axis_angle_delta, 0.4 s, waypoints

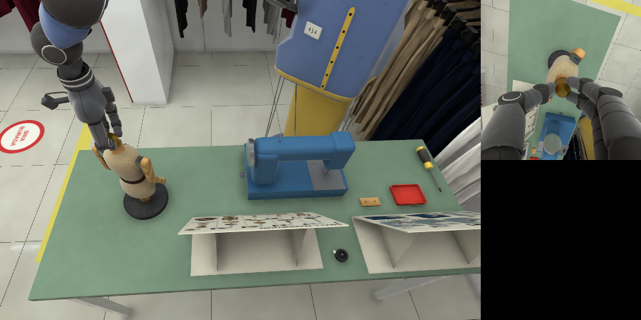R 902 -269 358, 0 -1 -100, -67 -74 1, 16, tips 0 -19 176, 15 19 177, -15 20 177. Base. Camera 1094 238 904, -49 -30 -82, -55 83 3

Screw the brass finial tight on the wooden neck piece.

position: 0.1 -0.2 0.0; rotation: 0.01 -0.01 -1.00 46.2; gripper: 0.1; thumb: 0.0 2.4 -1.1; index: 0.0 -1.7 -0.7; middle: 0.0 -2.0 -0.8
base: 0.0 0.0 0.0
